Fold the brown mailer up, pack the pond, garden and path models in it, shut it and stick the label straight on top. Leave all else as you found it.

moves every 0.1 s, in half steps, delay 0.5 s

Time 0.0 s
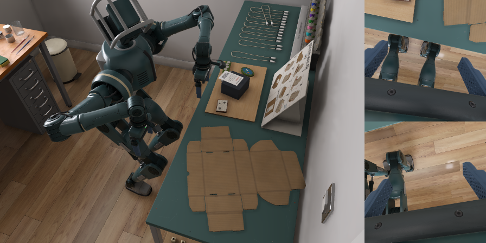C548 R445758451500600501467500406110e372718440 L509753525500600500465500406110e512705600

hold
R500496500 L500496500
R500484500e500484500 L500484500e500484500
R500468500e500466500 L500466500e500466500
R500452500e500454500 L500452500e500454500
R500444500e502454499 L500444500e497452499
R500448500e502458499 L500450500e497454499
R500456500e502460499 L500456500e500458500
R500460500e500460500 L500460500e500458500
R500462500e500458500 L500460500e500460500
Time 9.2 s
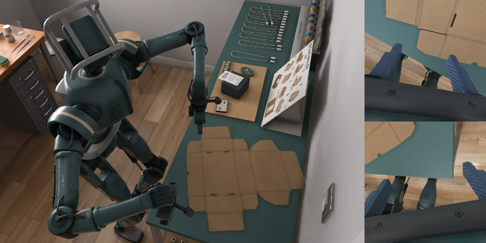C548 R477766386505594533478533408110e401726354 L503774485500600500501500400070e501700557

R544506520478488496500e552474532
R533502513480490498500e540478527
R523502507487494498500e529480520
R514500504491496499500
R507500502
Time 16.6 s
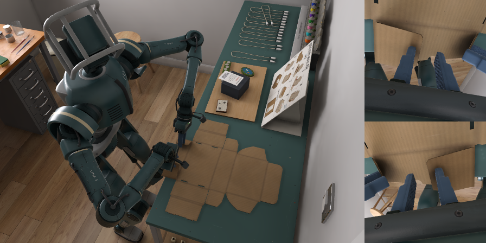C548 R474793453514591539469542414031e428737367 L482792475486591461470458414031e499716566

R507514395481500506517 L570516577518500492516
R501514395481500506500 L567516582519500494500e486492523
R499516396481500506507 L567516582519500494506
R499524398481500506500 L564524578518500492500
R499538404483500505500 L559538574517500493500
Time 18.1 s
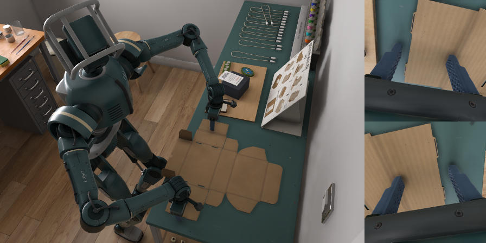C548 R482805399502600506467506406070e418730359 L523804512497600494467494406070e495714575

hold
R505500515 L493500485
R505496517 L495496483
R505492517 L495492483
R505488517 L495488483
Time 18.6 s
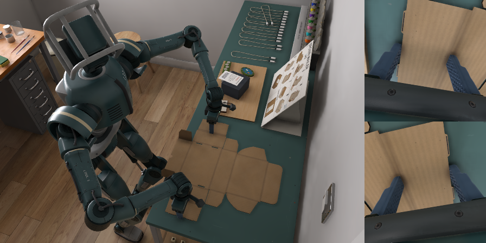C548 R483806402501600504466504406072e421730361 L522805509499600497467496406072e497714572

R505482517506500498507 L495482483494500502507
R506478519 L494476481
R507472523 L492472480
R508470525 L490470476
R509468529 L489470472
R511470534e507496502 L488470468e504482492
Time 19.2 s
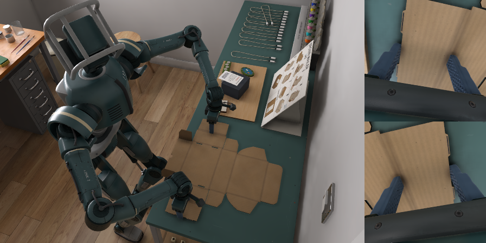C548 R483805402501600504466504406073e421730361 L522804509498600497467496406073e497714572

R513470540e514494506 L486470462
R514474544 L484474457
R515480548 L483480453
R516486552 L483486451490502503500
R516492552517498493500 L482490449483502505500
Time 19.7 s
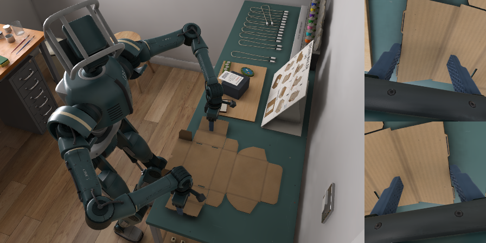C548 R484797404501600503466503406074e422728361 L521797508499600497467497406073e497711572

R516496552524498490500 L482494449475502508500
R516504550529498491500 L482504449472502511500
R517514549529500493500 L483512451472502511500
R516522543525500492500 L485522459474500510500
R511528534521500493500 L487528466480500508500
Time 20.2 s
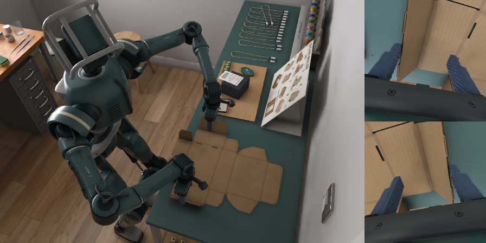C548 R487789412501600503466503406072e427725363 L518789500499600497467497406072e498707568

R506528519 L494528481487500506500
L499524496
hold
hold
hold
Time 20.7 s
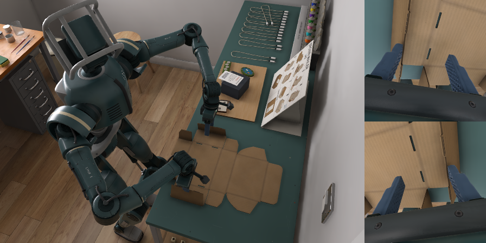C548 R491787423509597522467524408068e428727364 L514786488493597477468476408067e498709568

hold
R504476501494500502500 L503476497508500498500
R511456496487500504500 L511456496513500496500
R536466482485500505500 L541466489515500493500
R560496464487500506500 L570498489513500496500e518488450
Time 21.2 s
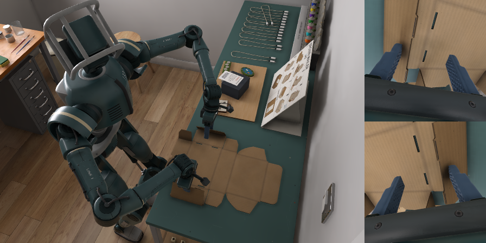C548 R491790424509596526468527409070e427730364 L514789487491596474468473409070e498712568

R576514455489500505500 L588516487511500496500
R575520453490500503500 L589520489511500495500
R567534458488500502500 L577534493511500495500
R554552464488500502500 L563554495511500495500
R534572475490500503500 L541574498510500497500
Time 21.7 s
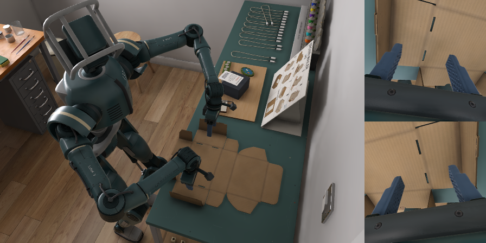C548 R496784422507598517467519407070e431726366 L519783486494598482467481407070e500708565

R514582485492500502500 L520580502508500498500
R503570495 L505568503503500497500
R501546502 L499546498
R505522509 L497522490
R505508517 L495508483
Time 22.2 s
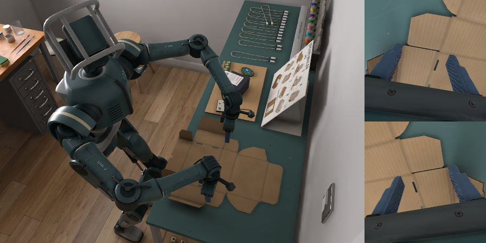C548 R513793412503600508467509406070e442727375 L539793483497600492467491406070e504712550

R508504525 L490506474
R510502531 L489504470
R507502521 L490504476
R505502517
L492502482
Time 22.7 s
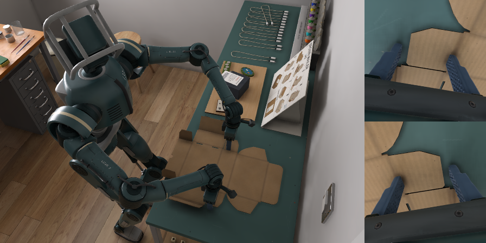C548 R514806411502600505466505406072e445733380 L540805483499600495467495406071e505719544

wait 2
R505498515 L492500482
R505496515 L492498482
R505492515 L493494483
R505488517 L493488483
R504482520 L493482483
R504478520 L492478482
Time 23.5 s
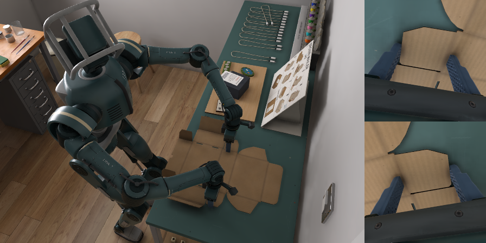C548 R515806413501600504466504406073e447733382 L539805481499600496467496406072e505719541

R505474524 L492476480
R508472525 L491474478
R509470529506500498507 L490472474494502502507e501480496
R510470532 L488470468
R512472538 L487472464
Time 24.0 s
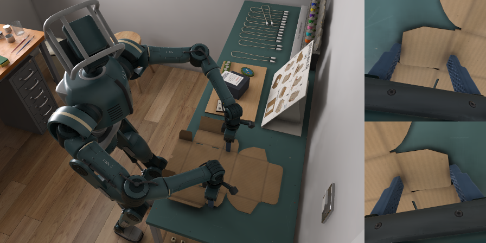C548 R515804413501600503466504406073e446733382 L539803480499600496467496406073e505719542

R513476542 L486476461
R514484546 L484482457
R515488548510498497490 L483488453490500503490
R515494548517498495500 L483492453485502507500
R514502544525498492478 L482500455476502510479
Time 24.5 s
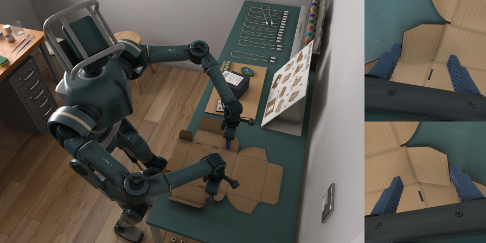C548 R516796416501600503466503406073e448729382 L538795478499600497467497406073e505714541

R513514540532498490500 L483514459466500513500
R511526536538500488479 L487526464463500516480
R509538529536500489500 L490540474465500515500
R507546521532500490496 L492548480468500512497
R508550518527500492500 L492550482474500510500
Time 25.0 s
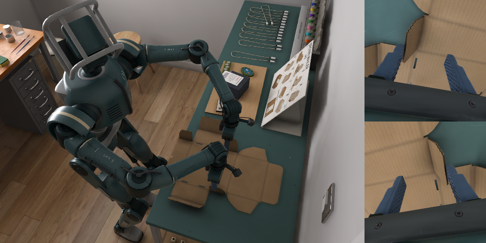C548 R519788424503600507466508406060e451726386 L535787470498600493467493406059e505711537

R510534524522500491500 L490532476477500507500
R507532521515500493500 L492530480485500505500
R505530515 L495530485
R503522510504500499500 L497524490496500501500
R502516506 L498516494
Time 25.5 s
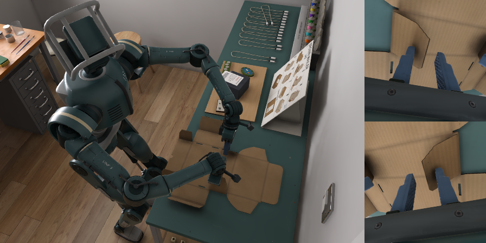C548 R521794432512593535469537412032e447734383 L532794462488593466469464412032e505719543

R501508502500500500500
hold
hold
R502482499498500501500 L501482497502500499500
R504454499496500501500 L504456499504500499500
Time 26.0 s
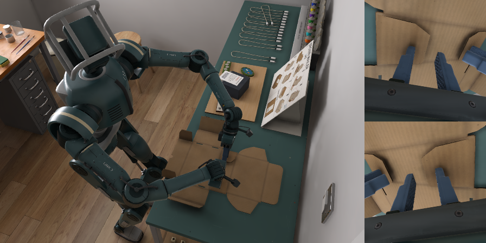C548 R523801436516589543470546416032e445741384 L531800458485589457470455416032e504727542

R505422494489500504500 L507424502511500496500e507444496
R496416495483500507506 L503416510517498495491e506430498
R482440502483500507500 L494438529516486497500
R468480510485500507536 L488474554512472505487
R463496516487500504500 L485490566509464508500
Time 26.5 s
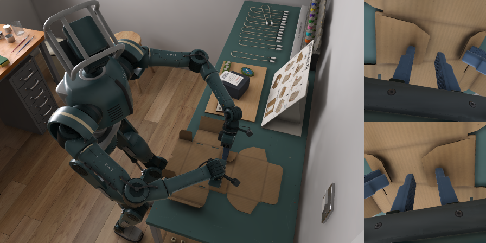C548 R523799436515590542470544416032e445740384 L531798457485590458470456416032e504727542

R459498517489500504540 L483492566507464508493
R459498517489500504540 L480492565507464508500
R461500516489500504540 L480492565507464508493
R462506518487500506536 L471494561509464508500
R461514516489500505500 L463496556509464508500
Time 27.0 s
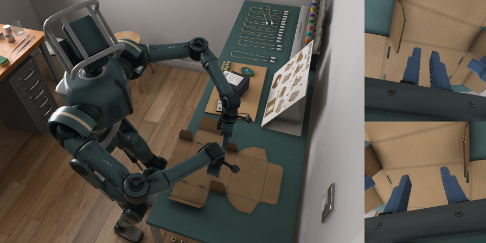C548 R519785437511595530468531411051e448730383 L530784465490594467482466408015e505714547

R465520515489500505500 L453496544506464506500
R471528513489500504500 L444498534506464506500
R477534513487500504500 L439498525507464508500e486480523
R480540510487500504500e512504517 L435500520509464508500e489482518
R485540505489500505500 L434500516509464508500e491488518
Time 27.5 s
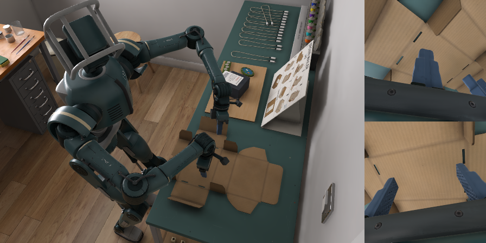C548 R509786441507598519467520408096e447728381 L524782481494596471515472405000e501709563

R487540506489500505500 L434502516507464508500e493494511
R485542507489500504500 L434502516507464508500
R487540506489500504500 L434500516507464508500
R492536502492500502500 L434500516507464508500
R498530501 L436500516509464508500
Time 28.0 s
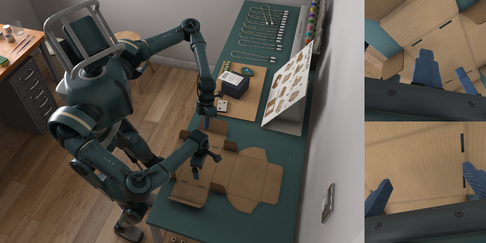C548 R502794444504600508466509406110e449729384 L509781489498597476546480413000e496705572

R500526500 L434500516509462508500
R500522500 L432500517509462508500
R499516498 L434504516507464508500e503498495
L439512513507464508500e507502483
R499516498 L453530504507468508500
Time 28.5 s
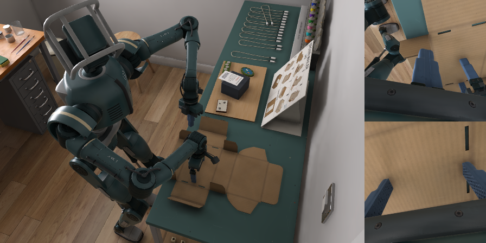C548 R499804445500600500466500406110e451732389 L492781494498598481572488432000e495704575

L470548497506474506500
L495560489503484503500
L508558487
L510538491
hold
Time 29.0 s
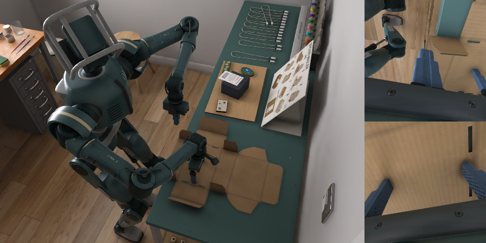C548 R499805446501600500466500406109e451734389 L475783498497599487591497458000e495704574

L504502499
hold
R499518498 L504500499
R499524498 L513498496
R499532498 L524492495
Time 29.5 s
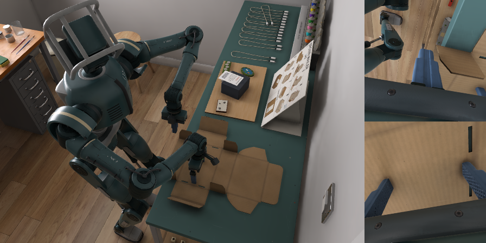C548 R499805446500600500466500406109e451734389 L474795495496599489594500467000e499712567

L529484493
L531476490e499478503
L536472487e500472500
L543472484
L553476481
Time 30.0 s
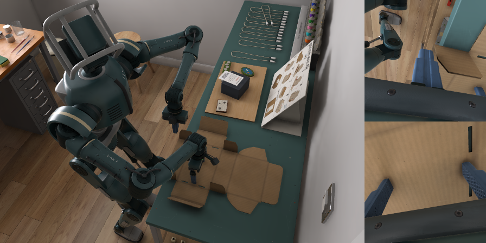C548 R499805446501600500466500406109e451734389 L476795495497599489594499467000e499712567

L560480479
L564492478
L564502478
L561512481
L555522483
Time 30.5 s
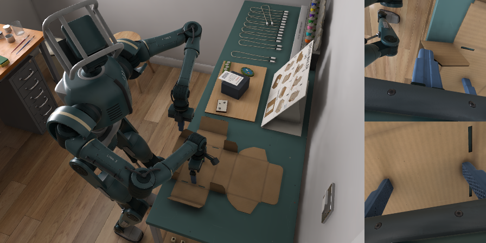C548 R499805446501600500466500406109e451734390 L483788493495599489594501466000e499707567

L546528488
L533528492502500499540
L522510495503502501540
L516490497503502501540e501488491
L534472489501500502540
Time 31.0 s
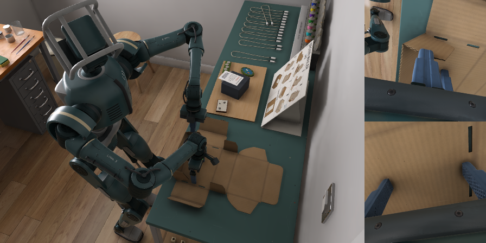C548 R499805446501600500466500406109e451734390 L497785487496599488594500467000e500705564

L555472481501500504540
L568482477502500506540
L572492475502500506540
L572500475501500504540
L571502473501500504540
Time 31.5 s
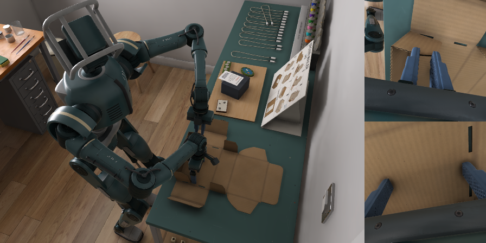C548 R499805446501600500466500406109e451734389 L504785485496599489594500466023e501706561

L572502475503500503540
L570504476503500503538
L562520478501500504500
L551540482502500506500
L531558490
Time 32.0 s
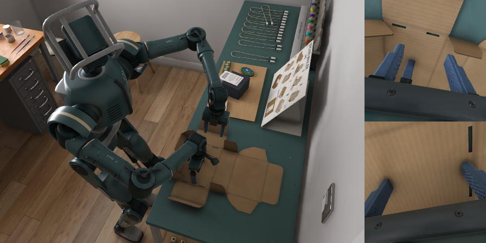C548 R499805446501600500466500406109e451734389 L521781479492599490594504466068e503706554

L510564497501500504500
L501546502e501518489
L502520499
hold
hold
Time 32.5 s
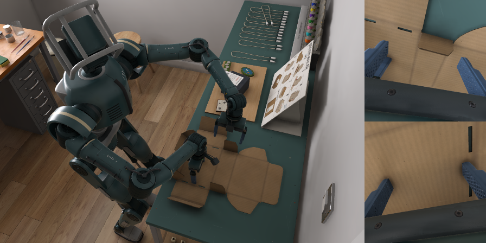C548 R499805446501600500466500406109e451734389 L535786474487599492594509466110e505711541

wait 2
L504504499
L506506500
hold
L504504499
hold
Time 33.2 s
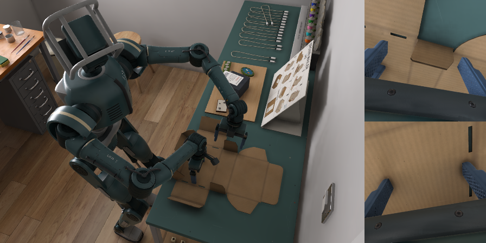C548 R499805446501600500466500406109e451734389 L535793474486599492594510466110e505715538

hold
L490502503
L479500507
L475488508501498502500
L477476507501498504500
L469470510502500508500
L461472514504502511500
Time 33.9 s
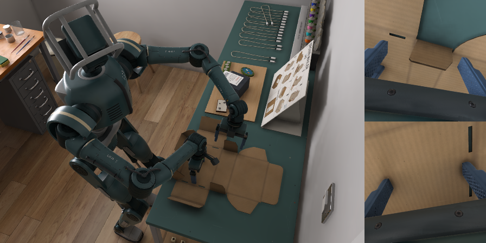C548 R499805446501600500466500406109e451734390 L536793474486599492594510466110e505716538

L449478518507500515500
L443484520507500515500
L438492524507500517500
L436500524508502518500
L438512524506502519500
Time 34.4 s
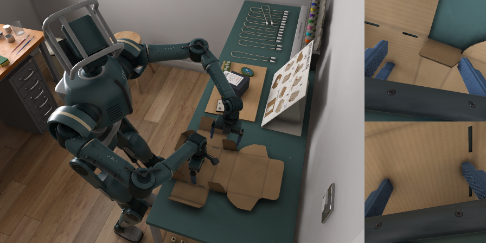C548 R499805446501600500466500406109e451734389 L530788475486599492594511467110e505712543

L443520520505500515500e496502520
L448526521
L455530518503500503500
L467534516499500490500
L478536511494500481500
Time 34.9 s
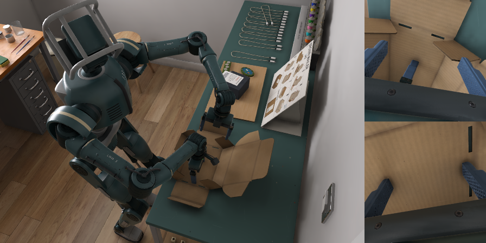C548 R499805446501600500466500406109e451734390 L518781480478598495593519467110e504708550

L493526504
L506516498501500504486
L515514495503500510500
L519514494503500510476
L520516496
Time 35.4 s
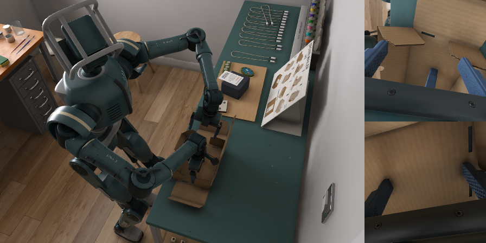C548 R499805446501600500466500406109e451734390 L506784484480598495593517467109e503707556

L518518497503500501482
L518518497501500497500
L516520497499500498485
L518522497499500496500
L516522497498500494485
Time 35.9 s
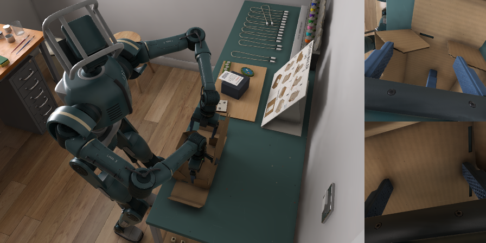C548 R499805446501600500466500406109e451734390 L506786484481598493593515467089e503708556

L517524495495500483500
L518524497492500473486
L512524498493502479500
hold
hold
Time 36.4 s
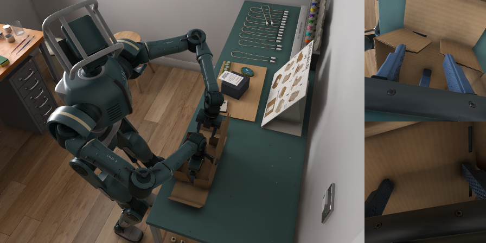C548 R499805446501600500466500406109e451734390 L510787483482598493593515467059e503709555

hold
hold
R499492496501500502460
R498452492501500502460 L503520501503500503503
R497414484500500500460 L501522504503500503503
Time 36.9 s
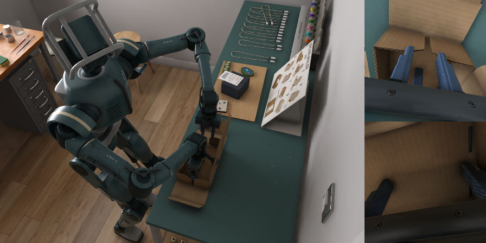C548 R499805446501600500466500406109e451734390 L512788481496599488594499466036e502708557

R492404473499500498460 L501522504
R488414456500500500460 L501524504
R485428440500500500460
R482452424500500500460
R479474412501500502460
R476492405503500501460
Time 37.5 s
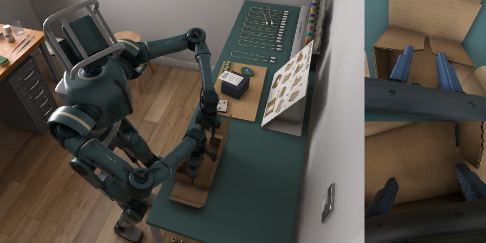C548 R498794443500600500466500406086e451729387 L513788481496599488594500466037e502708557

R478500404506500498460
R478504404510500497464
R479504406511500496500
R479508406511500496500
R478518410511500496500
